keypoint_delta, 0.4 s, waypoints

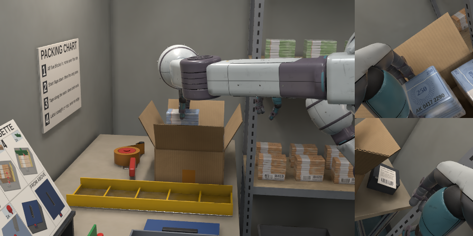R 381 455 1840, -14 97 19, -61 -24 75, 40, tips 21 28 153, 30 88 155, 6 88 154. L 30 439 1774, 0 100 0, -13 0 -99, 72, tips 22 -11 153, 30 -103 155, 6 -104 155. Base. Camera 660, 0 25 97, 100 -1 0

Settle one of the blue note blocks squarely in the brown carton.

R501499499496499504502501497t500500500i500499500 L502577499501499514497499485t501473496i500517498m500511498 B500500500
